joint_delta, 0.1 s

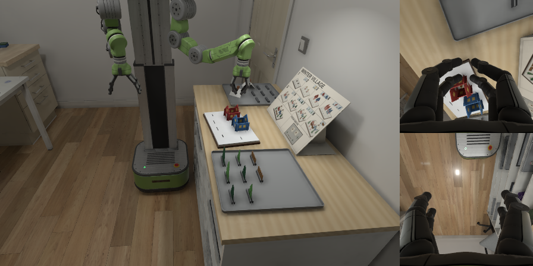R joints -14 -49 89 78 105 165 29, 367 -125 1006, 0 0 -100, 0 100 0, 126, tips 18 -74 147, 18 74 147, -18 74 147, -18 -74 147. L joints 46 -14 71 60 108 160 -47, 363 491 987, -2 1 -100, 34 94 0, 15, tips 19 15 146, 18 -16 147, -18 -15 147, -18 15 146. Torso joints 774. Base. Camera 1531 128 1524, -82 10 -57, 11 99 3

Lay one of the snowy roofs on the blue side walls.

L536476501525486516539501t500500500i500499500m500500500r500500500
